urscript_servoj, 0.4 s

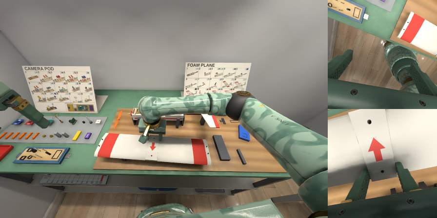R joints 81 13 -91 97 106 -104 -51, 420 0 86, 0 1 -100, 20 98 1, 51. L joints 138 74 -109 122 154 -126 93, 365 342 330, 0 0 -100, 0 -100 0, 110. Torso joints 328. Base. Head -8 46. Camera 150 -11 565, 69 -10 -72, -14 -99 0
servoj([1.4117, 0.2328, -1.5967, 1.6908, 1.8568, -1.8192, -0.8946]) # right
rq_move(137) # right
servoj([2.4103, 1.2915, -1.9096, 2.1349, 2.6928, -2.1941, 1.6216]) # left
rq_move(0) # left
set_torso([0.328])
set_base([0.000, 0.000, 0.0000])
set_head([-0.1382, 0.8054])

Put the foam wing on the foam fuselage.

servoj([1.5366, 0.2748, -1.5802, 1.7044, 2.0051, -1.8509, -0.7206]) # right
rq_move(144) # right
